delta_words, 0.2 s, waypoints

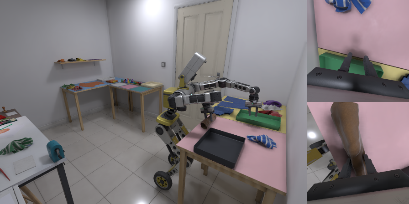R 505 636 1246, 21 96 -17, 73 -27 -63, 36. L 831 543 1148, 10 99 -9, -75 14 65, 35. Base. Camera 1429, -1 34 94, 100 2 0

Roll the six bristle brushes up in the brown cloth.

R up 1 tipaway 0 open 6 L up 1 B500500500
